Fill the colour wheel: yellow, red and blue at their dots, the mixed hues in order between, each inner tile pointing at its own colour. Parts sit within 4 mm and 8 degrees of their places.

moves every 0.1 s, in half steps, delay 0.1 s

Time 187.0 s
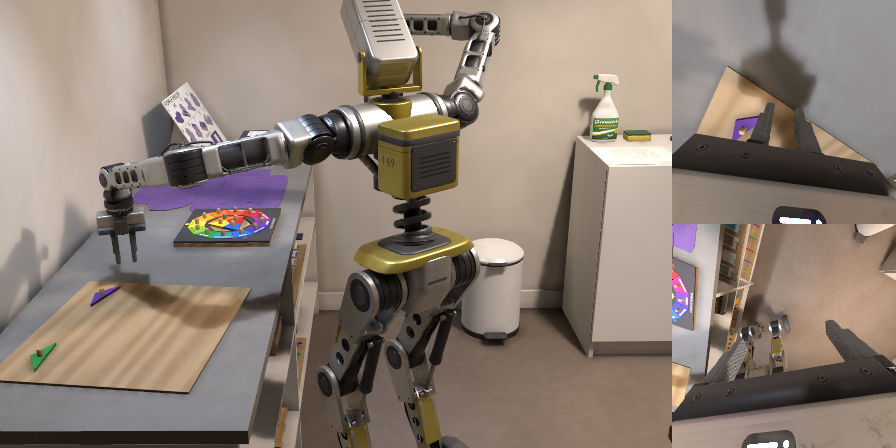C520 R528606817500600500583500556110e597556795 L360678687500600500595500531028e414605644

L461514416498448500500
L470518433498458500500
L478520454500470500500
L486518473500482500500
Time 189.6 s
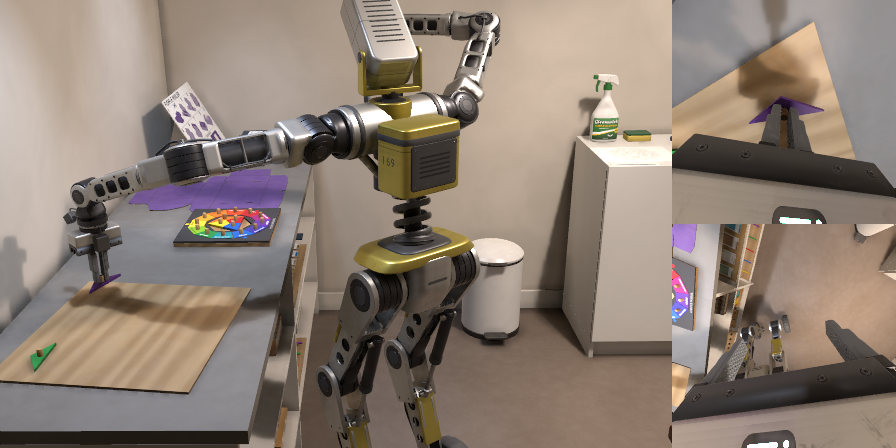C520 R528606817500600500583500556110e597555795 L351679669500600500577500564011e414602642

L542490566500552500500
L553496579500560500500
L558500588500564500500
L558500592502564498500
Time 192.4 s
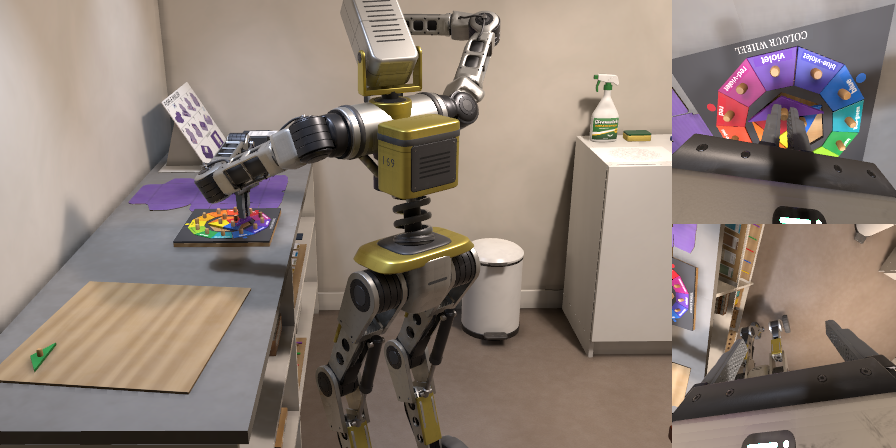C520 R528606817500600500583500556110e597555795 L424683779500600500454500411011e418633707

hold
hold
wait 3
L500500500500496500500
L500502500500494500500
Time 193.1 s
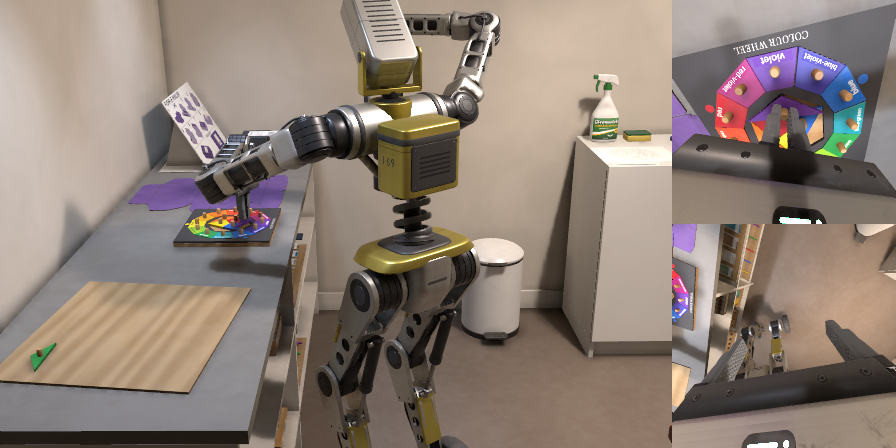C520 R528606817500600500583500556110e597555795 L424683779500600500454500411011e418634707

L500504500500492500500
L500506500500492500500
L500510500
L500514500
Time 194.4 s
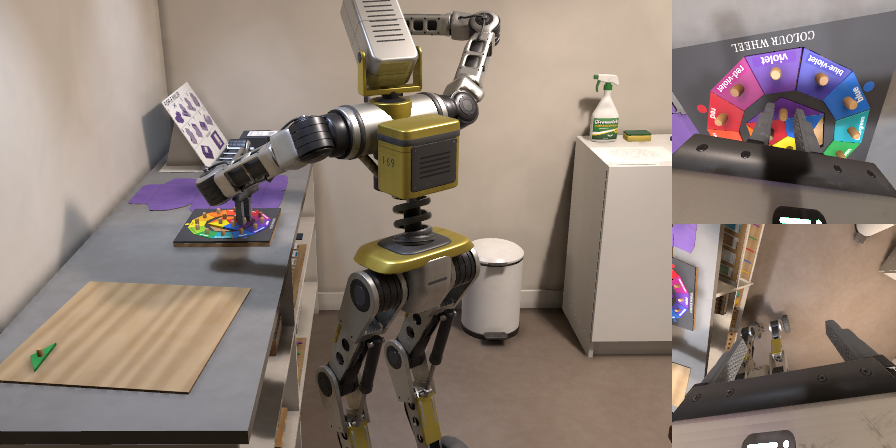C520 R528606817500600500583500556110e597555795 L424686779500600500460500409028e418635707

L500474500
L498464498500494500500
L497464492500486500500
L490472473500476500500
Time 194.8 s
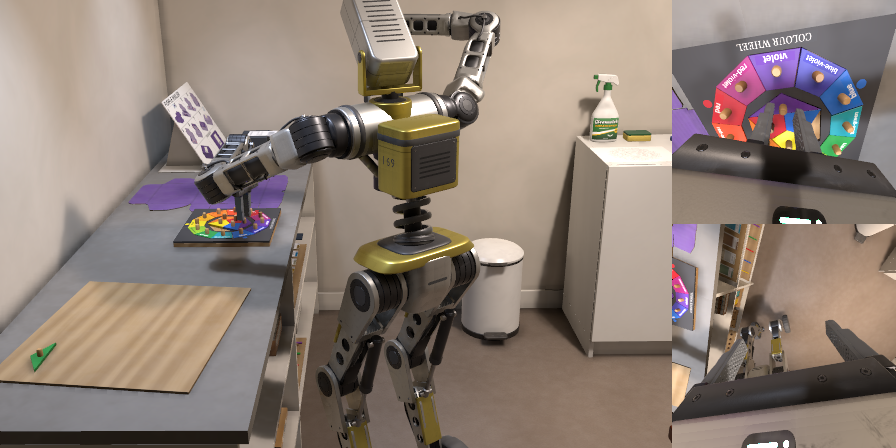C520 R528606817500600500583500556110e597555795 L423682778500600500461500408028e417633707

L485482448500462502500
L477492424500452502500e482510428
L470498405500446500500
L468500391500442500500
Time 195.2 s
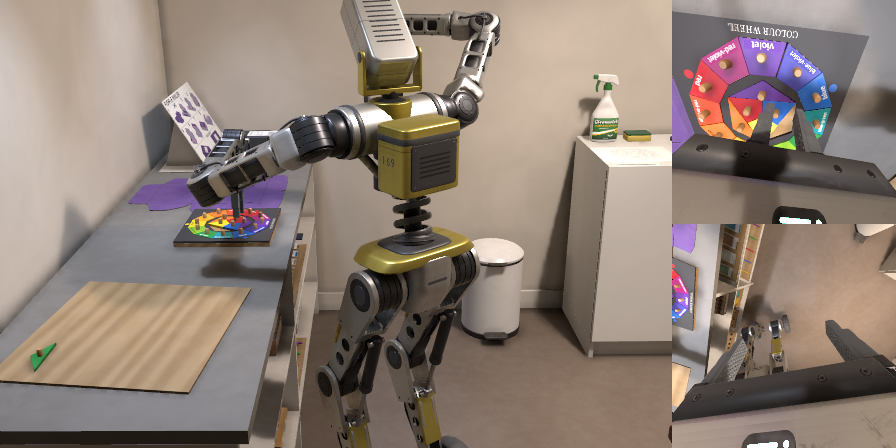C520 R528606817500600500583500556110e597556795 L421677770499600500482500402028e414633697

L466500384500440502500
L466500382498442502500
L469500381498444500500
L471500379498446500500
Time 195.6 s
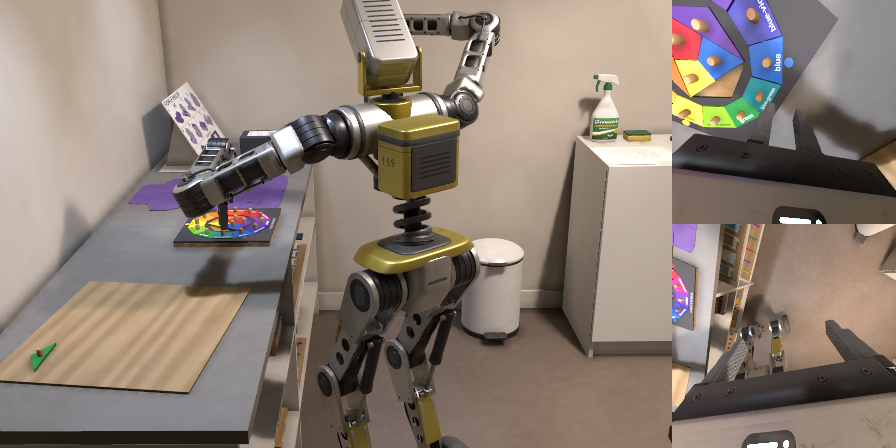C520 R528606817500600500583500556110e597556795 L413677742498600499532500405028e411630671

L471500379498448502500
L471500379498452502500
L471500379500456500500
L473500379500458500500
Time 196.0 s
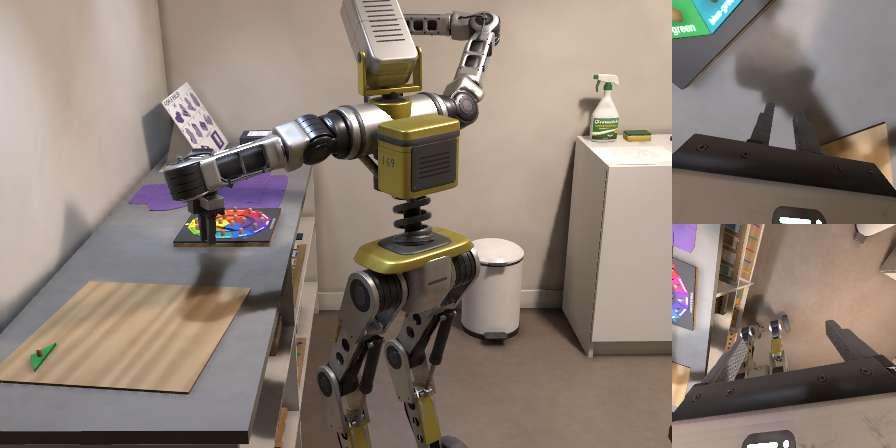C520 R528606817500600500583500556110e597556795 L406677715497600498566500425028e413609646

L475500377498462500500
L475498377498466500500
L475498379500468502500e550416476
L477500379500472502500
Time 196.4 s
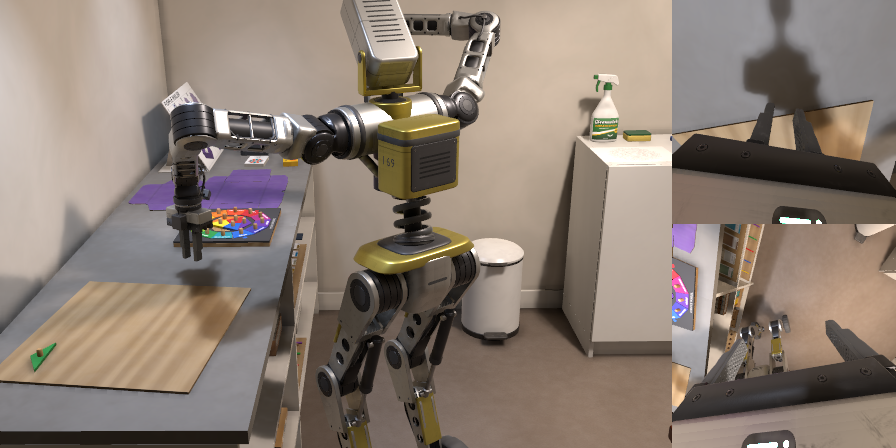C520 R528606817500600500583500556110e597556795 L401677688498600496585499448028e422579637

L479500378498474500500
L479500376498478500500
L481500378498482500500
L483500378498486500500
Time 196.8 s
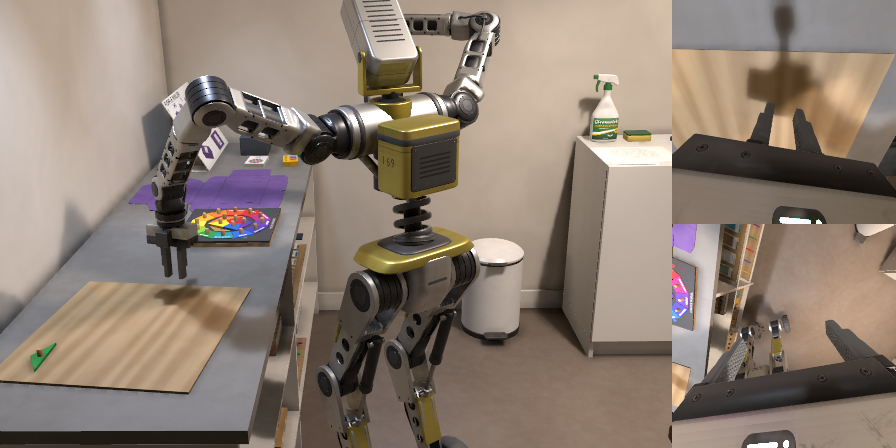C520 R528606817500600500583500556110e597556795 L396677661499600496594500466028e432567632

L485500376500488500500
L487500376500492500500
L487500376498496500500
L487500378498498500500
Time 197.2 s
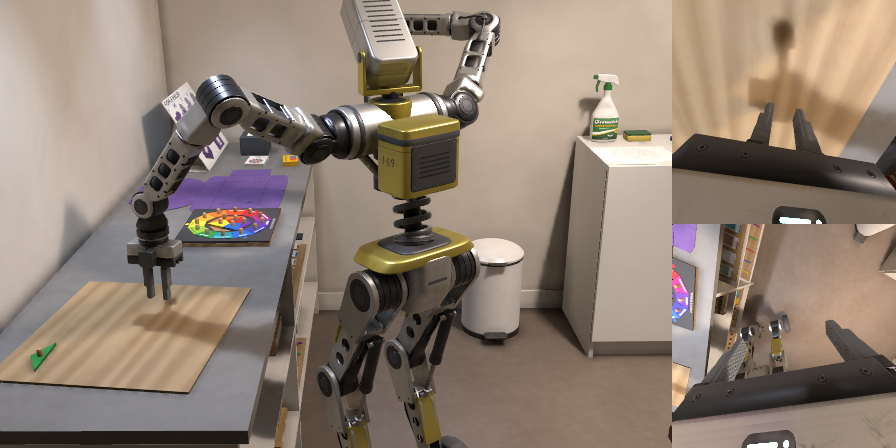C520 R528606817500600500583500556110e597556795 L392677633499600496597500475028e439567626

L489500379e525536466
L491500377
L493502377
L493502383
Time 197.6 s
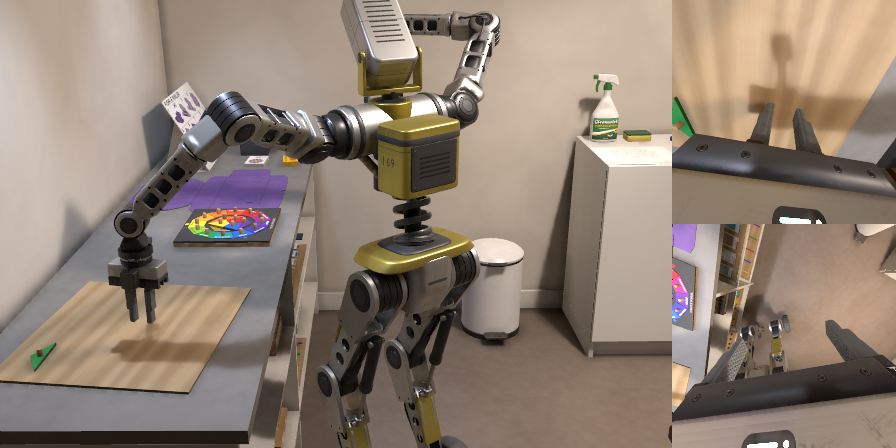C520 R528607817500600500583500556110e597556795 L390677606499600495597500477028e444575619

L492504389
L495504403
L495506423
L497506444
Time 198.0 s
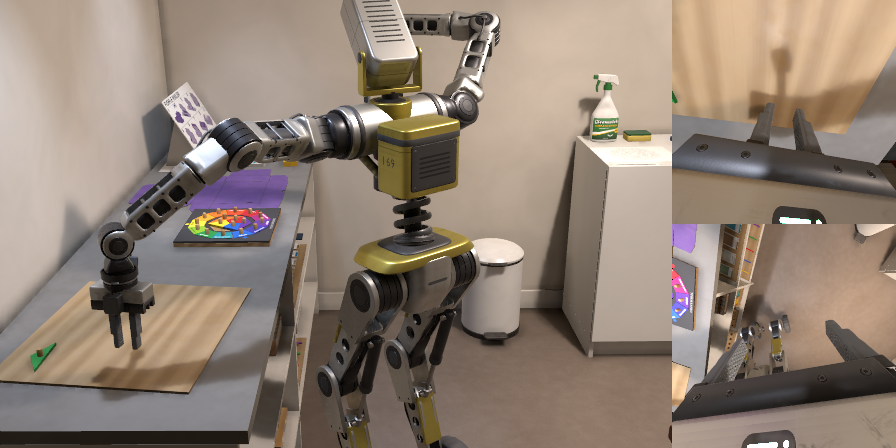C520 R528606817500600500583500556110e597556795 L389678584499600496597500477028e444587616

L499506466
L500504482
hold
hold
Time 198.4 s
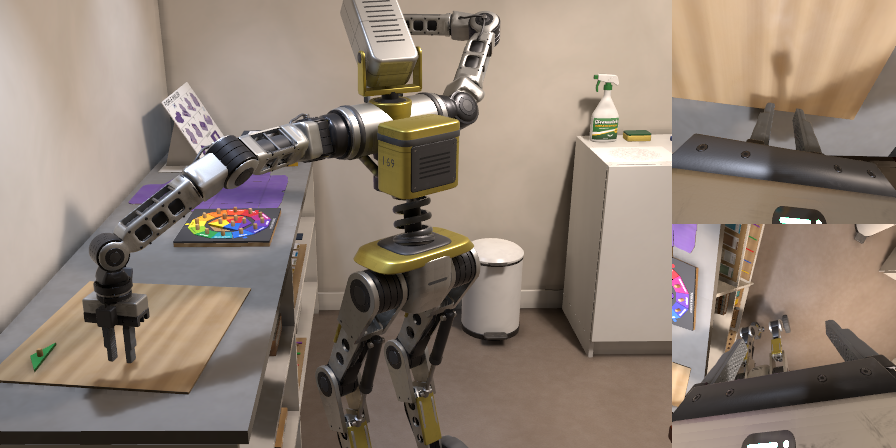C520 R528606817500600500583500556110e597556795 L389679573499600495597500476028e441595616

hold
B500500497
B500500488
B500500475
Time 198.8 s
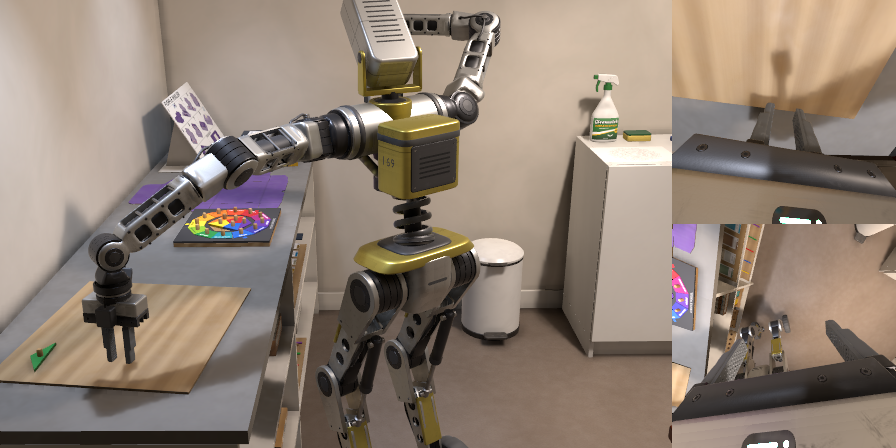C520 R529606817500600500583500556110e597556795 L388679573499600495597500476028e441595616

R502500500 L498500502 B500500461
L498500504 B500500450
R502500500 B500500441
B500500435
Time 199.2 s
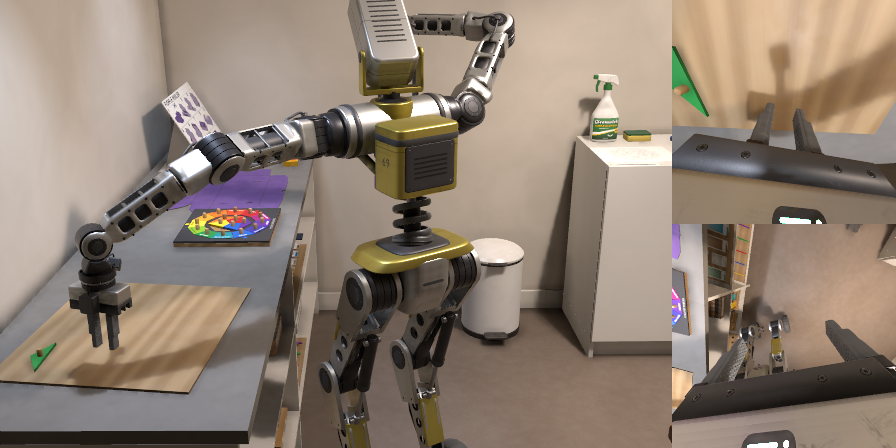C520 R542606817500600500589500546110e608556787 L375679590499600495594500465028e432595627

L498498500 B500500430
B500500427
L500500502 B500500427
B500500430
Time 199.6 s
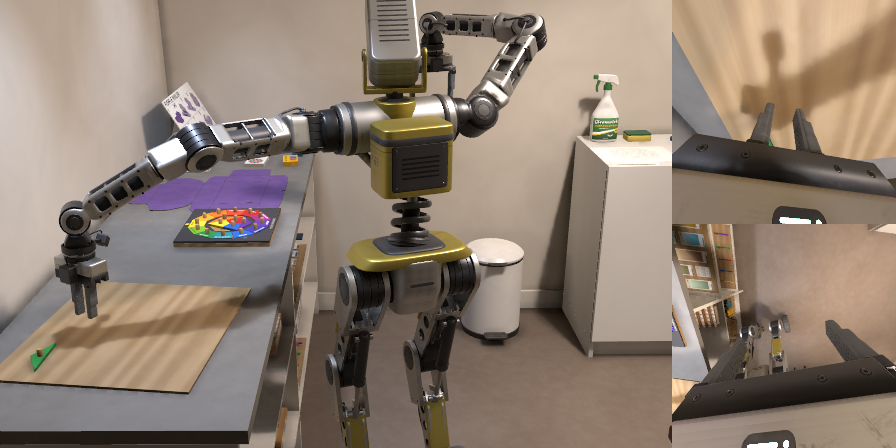C520 R566606812500600500597500526110e624556769 L354679627498600495584500446028e418595650

B500500436
B500500443
L500500498 B500500452
B500500464
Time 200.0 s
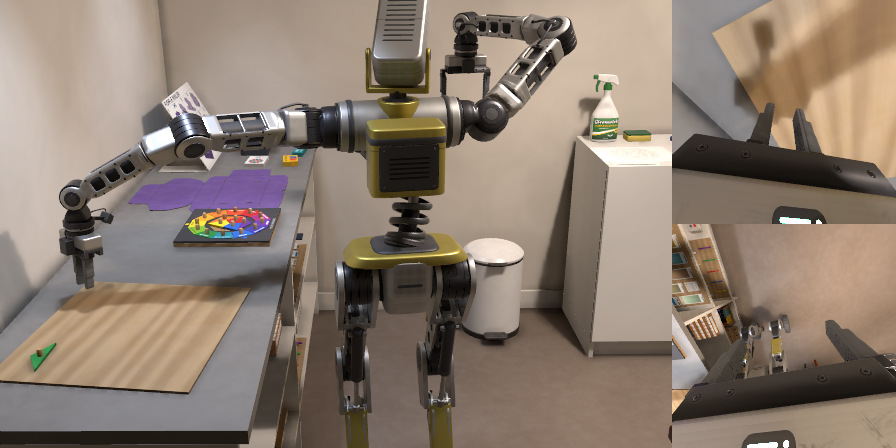C520 R586606804500600500600500508110e636556749 L344679660497600496573499432028e410595674

L500500498 B500500477
L500502496 B500500489
R498500502 L500502496 B496500498
B487500501
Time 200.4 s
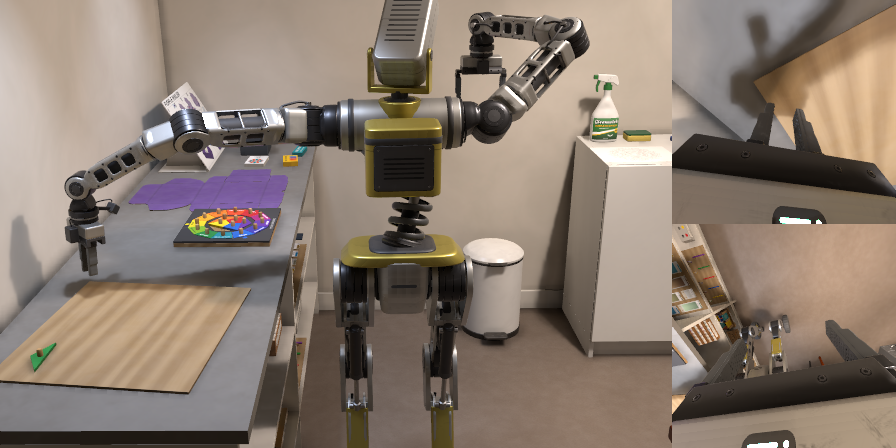C520 R596606798500600500600500498110e640556740 L341679679496600496566499425028e409595683

B475500501
B464500500
B456500500
B449500500
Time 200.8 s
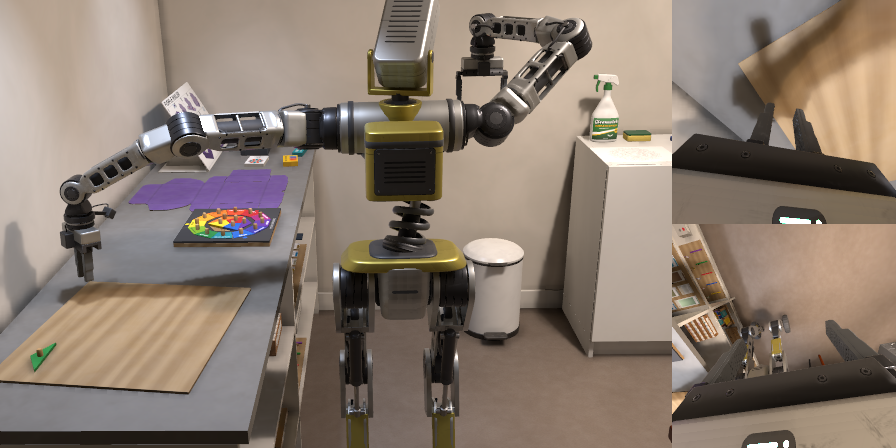C520 R595607791500600500600500499110e639556731 L341679670496600496566499425028e409595673

B442500500
B438500500
B436500500
B436500501
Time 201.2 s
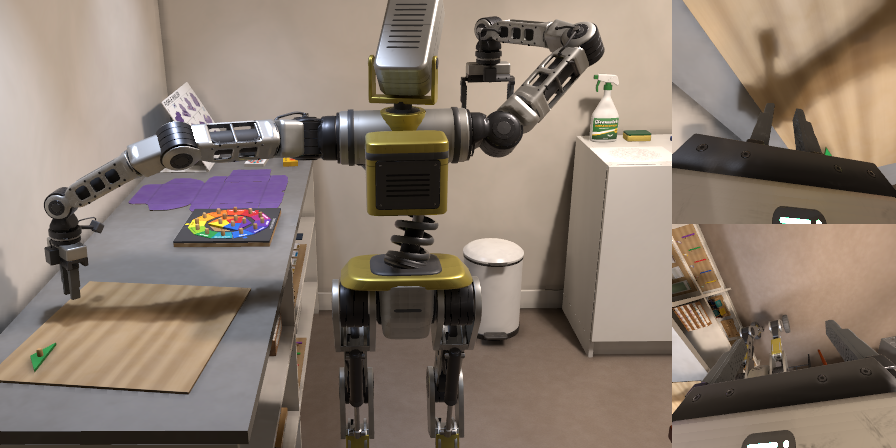C520 R595606763500600500600500499110e639556706 L341679643496600496566500425028e408595648

B437500501
B441500500
B446500500
B453500500
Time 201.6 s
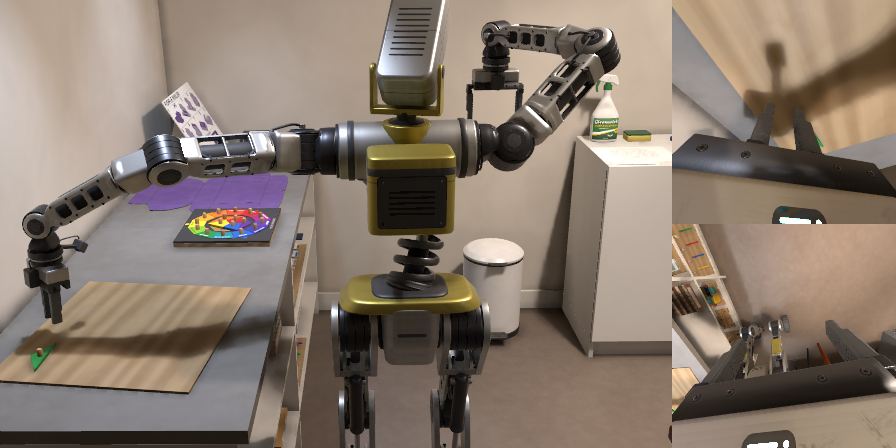C520 R594606735500600500600500499110e638556678 L340679614496600496566500425028e408595620

B462500500
B472500500
B482500501
B492500500
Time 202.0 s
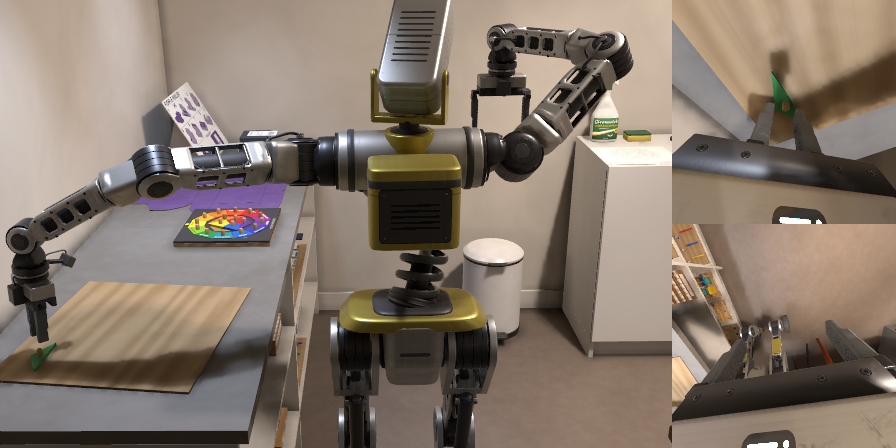C520 R594606718500600500600500499110e638556660 L340679598496600496566500425028e408595602

hold
hold
hold
hold
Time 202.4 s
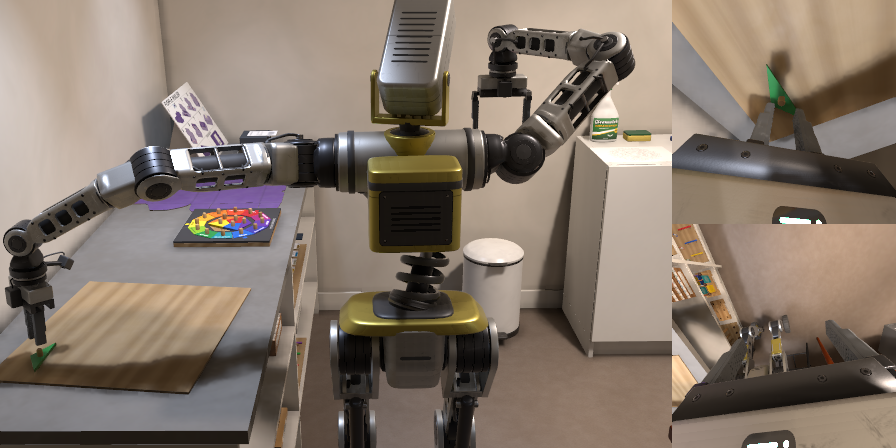C520 R594607716500600500600500499110e638556658 L340679595496600496566500425028e408595600

hold
hold
L498516502
L496532504
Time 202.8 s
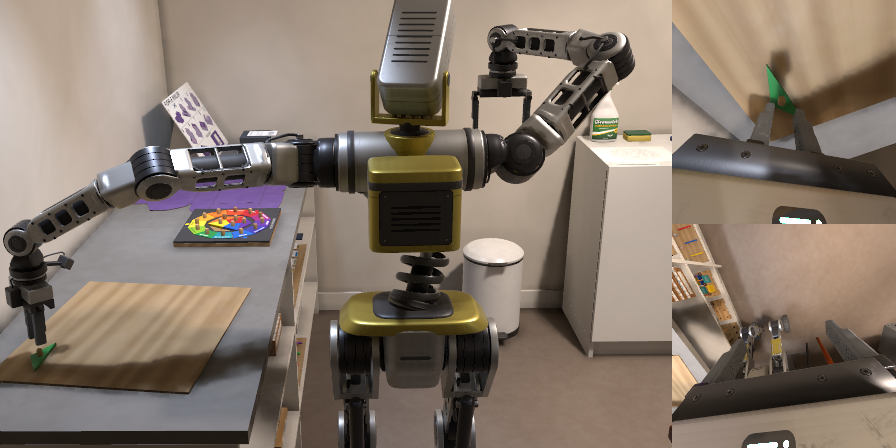C520 R594606715500600500600500499110e638556658 L340680595496600496566500425028e408595600

L495536506
Re500500500 L498532502e500532498
L500520502e505524494
L500510500500500500472e502514496
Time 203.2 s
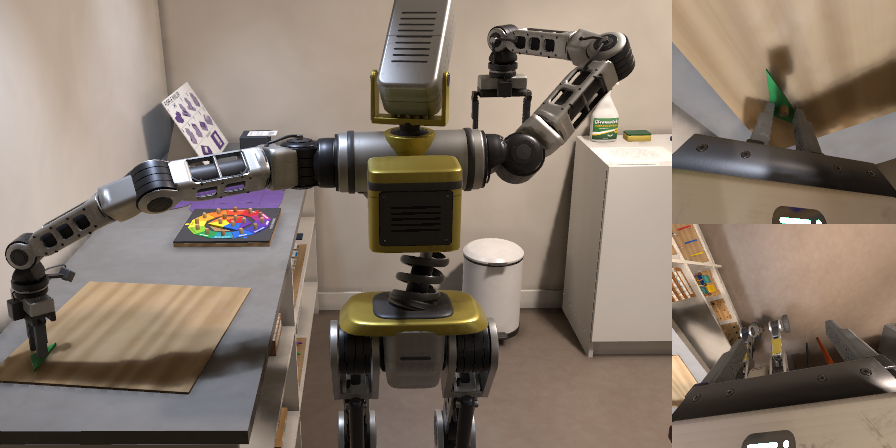C520 R594606715500600500600500499110e638556658 L339687596496600496566500425028e407602601

hold
hold
hold
hold
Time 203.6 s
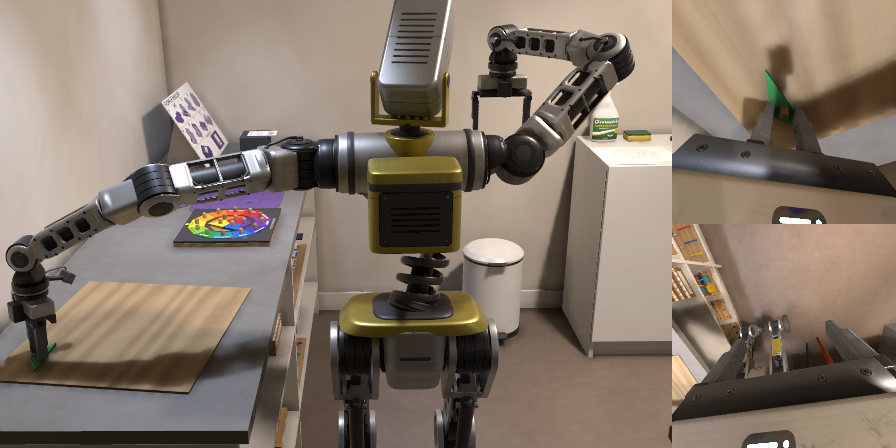C520 R594606715500600500600500499110e638556658 L339688596496600496566500425028e407604601

hold
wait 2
L500498500
L500482500
L500464500
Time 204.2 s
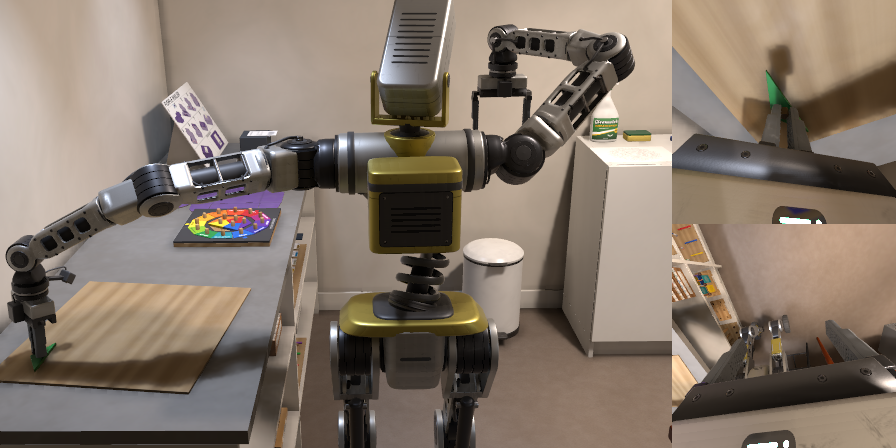C520 R594606715500600500600500499110e638556658 L339688596496600496566500425011e407603601

L502454504
L505456514
L513468535
L521482554
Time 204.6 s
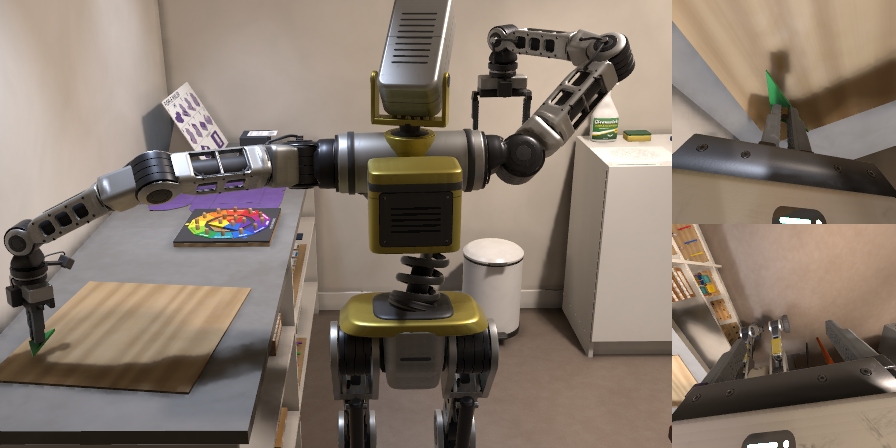C520 R594606715500600500600500499110e638556658 L340679597496600496566500425011e408596599

L529492579
L535496598
L539498606500498500500
L540500610502496500500
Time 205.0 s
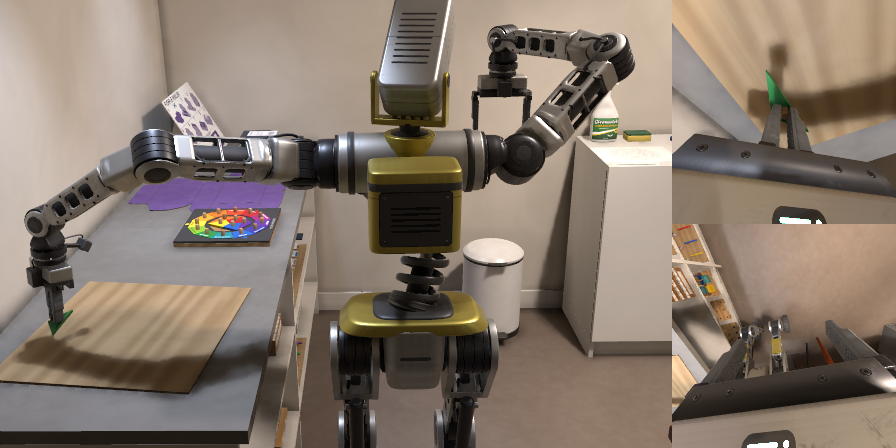C520 R594606715500600500600500499110e638556658 L346676614496600496566500425011e409586601

L542502612502494500500
L542500612500490500500e489490533
L540500612500486500500e487500535
L540500612500482500500
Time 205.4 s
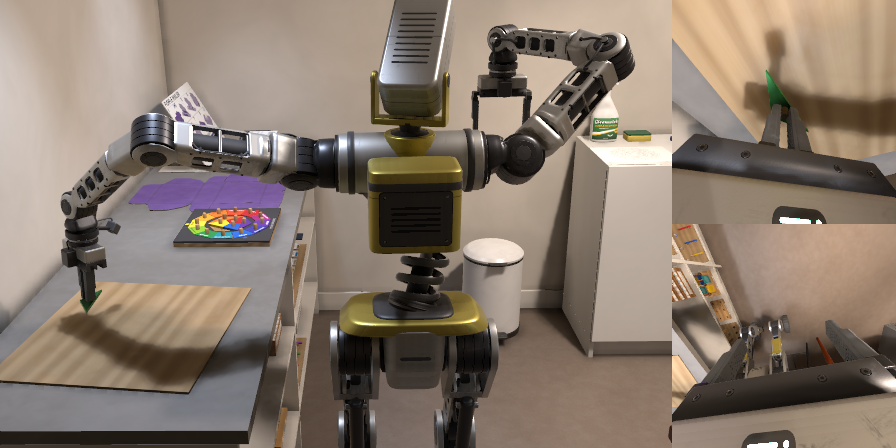C520 R594606715500600500600500499110e638556658 L355676639496600496570500428011e407581608

L542502610500478498500
L542500610502476500500
L542500612502472500500
L540500612500468500500
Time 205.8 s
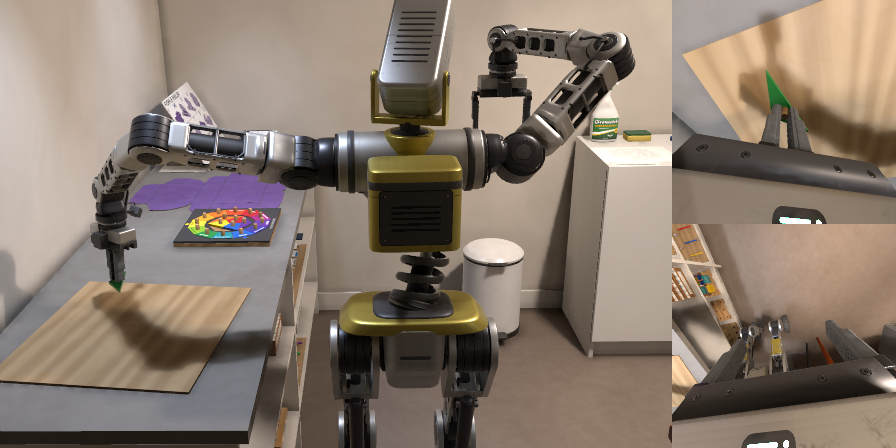C520 R594606715500600500600500499110e638556658 L364676664497600496580500440011e404583618

L540500612500466500500
L540500612500462500500
L540500610500458500500
L542500612500454500500
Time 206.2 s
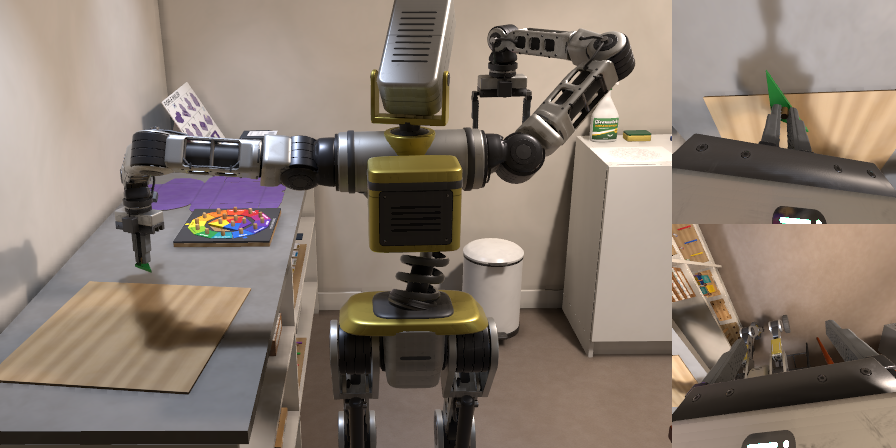C520 R594606715500600500600500499110e638556658 L373676689498600495593500463011e401594630

L542500612500452500500
L540500610502452502500
L539500606502452502500e530550591
L536500596500456500500e536532594
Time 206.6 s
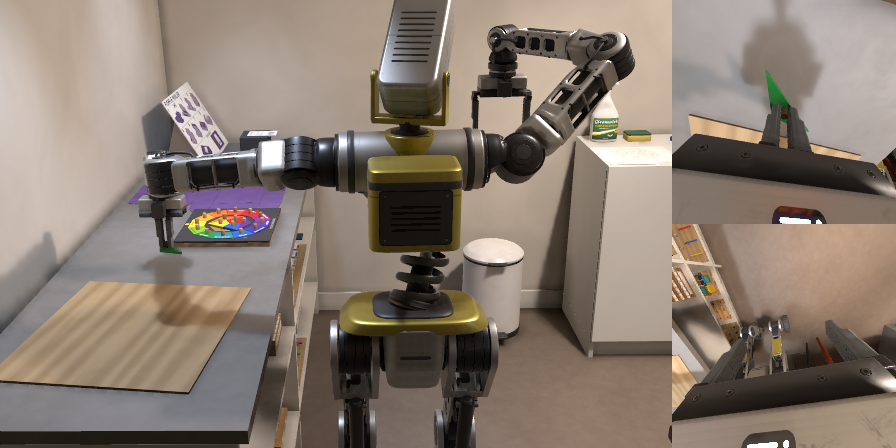C520 R594606715500600500600500499110e638556658 L382676713500600495600500498011e403611648

L529498579500464500500
L523500560500472502500
L514500539500480502500
L508500523502490500500
